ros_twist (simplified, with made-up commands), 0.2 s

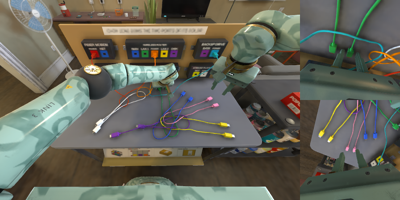R 450 -281 179, 14 -14 -98, 68 73 -1, 34. L 626 -59 19, 49 9 -87, -17 99 0, 34. Base. Head 0 51. Camera 154 0 478, 63 0 -78, 0 -100 0

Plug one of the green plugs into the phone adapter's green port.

right_twist: {linear: {x: 0.000, y: 0.000, z: 0.000}, angular: {x: 0.00, y: 0.00, z: 0.00}}
right_gripper: {position: 0.034}
left_twist: {linear: {x: -0.003, y: -0.001, z: -0.004}, angular: {x: 0.00, y: 0.00, z: 0.00}}
left_gripper: {position: 0.000}
cmd_vel: {linear: {x: 0.000, y: 0.000}, angular: {z: 0.00}}
head: {pan: 0.00, tilt: 0.00}
